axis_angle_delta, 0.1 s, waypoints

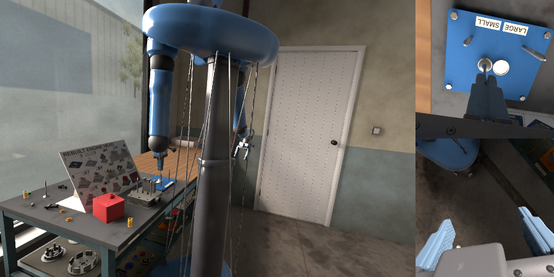R 348 -552 121, -9 40 -91, 98 21 0, 94. L 320 132 101, -1 0 -100, -67 74 0, 4. Base. Camera -866 498 527, 85 -50 -17, -50 -86 8

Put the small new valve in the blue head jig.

right position: 0.0 0.0 0.0; rotation: -0.26 0.39 -0.88 0.4
left position: 0.0 0.0 -0.6; rotation: 0.33 -0.94 -0.11 0.2; gripper: 0.0
base: 0.0 -0.1 0.0
